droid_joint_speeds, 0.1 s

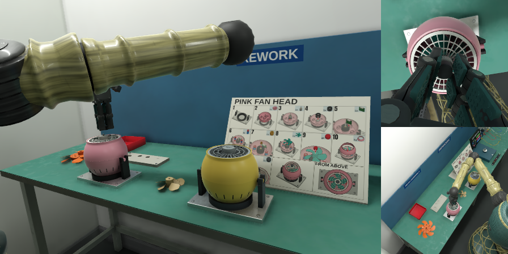R joints 116 75 70 136 98 89 128, 501 -321 205, 1 0 -100, -93 -37 0, 18. Torso joints 627. Base. Camera -431 -468 366, 96 -18 -21, -19 -98 -7

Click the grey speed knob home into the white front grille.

[0.01, -0.01, 0.00, 0.02, 0.00, 0.00, 0.03, 1.00, 0.001, 0.000, 0.000, 0.00]
